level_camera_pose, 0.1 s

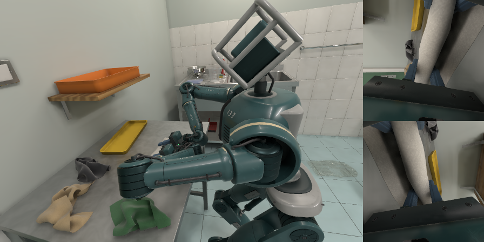R -146 472 719, -91 32 26, -31 -95 9, 28. L -179 471 607, -91 32 26, 31 95 -9, 30. Base. Camera 1330, -4 42 91, 99 10 0
R464618430409532526469405509028 L455618402409532526531595491030 B500500500

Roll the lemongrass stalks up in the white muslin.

R464618430409532526469405509027 L455617402409532526531595491045
